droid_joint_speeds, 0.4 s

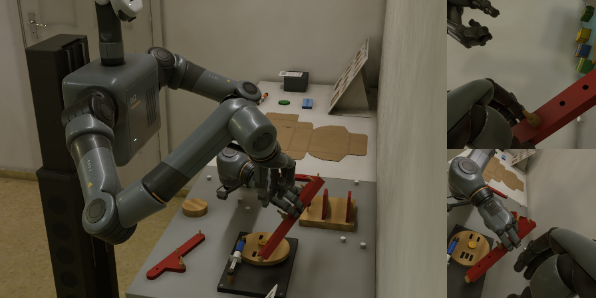R joints 32 54 2 109 92 -100 -31, 533 -272 302, 0 0 -100, 33 94 0, 30, tips 17 23 123, 26 70 125, 6 70 124, -13 40 67. L joints 61 35 -90 106 -25 -60 69, 564 -108 175, 76 1 -64, -44 74 -51, 24, tips 16 -27 123, 25 -67 125, 6 -68 124, -14 -42 57. Torso joints 639. Base. Camera 721 -1365 907, -24 88 -41, 97 25 -1

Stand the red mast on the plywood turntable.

[0.00, 0.00, 0.00, 0.00, 0.00, 0.00, 0.00, 0.68, 0.000, 0.000, 0.000, 0.000, 0.000, 0.000, 0.000, 0.000, 0.000, 0.000, 0.000, 0.000, 0.31, 0.14, -0.39, 0.42, -0.44, -0.23, -0.68, 0.91, 0.000, 0.000, 0.000, 0.000, 0.000, 0.000, 0.000, 0.000, 0.000, 0.000, 0.000, 0.000, 0.001, 0.000, 0.000, 0.000]
